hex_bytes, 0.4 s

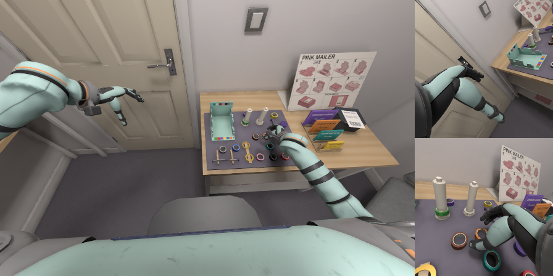R 298 567 388, -35 86 37, 64 -7 77, 48, tips 13 9 105, 20 69 106, 5 70 106. L -243 335 318, 19 98 4, -30 10 -95, 81, tips 13 10 103, 18 -89 104, 3 -90 105. Base. Camera 1434, 0 84 54, 100 0 0

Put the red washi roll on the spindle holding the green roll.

42A7145C68C66777D76608008008008008008008008008008037FC801800800800000800800800800800800800800800800800800
